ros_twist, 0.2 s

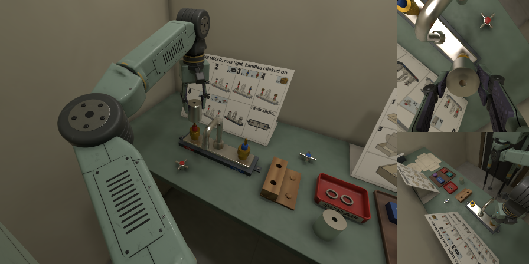R 700 345 185, 0 0 -100, -71 71 0, 49. Base. Head 31 40. Camera 229 44 523, 66 40 -64, 52 -86 0

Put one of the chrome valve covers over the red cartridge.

twist: {linear: {x: -0.004, y: 0.002, z: -0.041}, angular: {x: 0.00, y: 0.00, z: 0.00}}
gripper: {position: 0.036}
cmd_vel: {linear: {x: 0.000, y: 0.000}, angular: {z: 0.00}}
head: {pan: 0.00, tilt: 0.00}
